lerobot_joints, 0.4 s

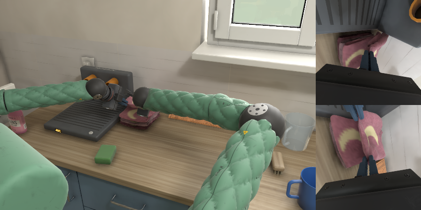R joints 108 15 -107 90 -122 50 -4, 935 171 102, 72 31 -63, 66 1 75, 7. L joints 101 55 -97 104 -118 51 146, 929 285 107, 74 -17 -65, 66 1 75, 3. Torso joints 513. Camera -114 -372 744, 80 37 -47, 41 -91 -2
{"right_j1.pos": 107.7, "right_j2.pos": 15.0, "right_j3.pos": -107.1, "right_j4.pos": 90.3, "right_j5.pos": -122.1, "right_j6.pos": 49.9, "right_j7.pos": -4.1, "right_grip.pos": 6, "left_j1.pos": 101.3, "left_j2.pos": 55.2, "left_j3.pos": -97.5, "left_j4.pos": 103.9, "left_j5.pos": -118.1, "left_j6.pos": 51.5, "left_j7.pos": 146.4, "left_grip.pos": 3, "t1.pos": 512.9}

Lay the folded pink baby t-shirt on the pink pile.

{"right_j1.pos": 107.1, "right_j2.pos": 15.7, "right_j3.pos": -107.2, "right_j4.pos": 93.2, "right_j5.pos": -124.5, "right_j6.pos": 51.1, "right_j7.pos": -1.4, "right_grip.pos": 6, "left_j1.pos": 100.2, "left_j2.pos": 56.7, "left_j3.pos": -97.4, "left_j4.pos": 106.7, "left_j5.pos": -120.3, "left_j6.pos": 51.7, "left_j7.pos": 148.2, "left_grip.pos": 0, "t1.pos": 512.7}
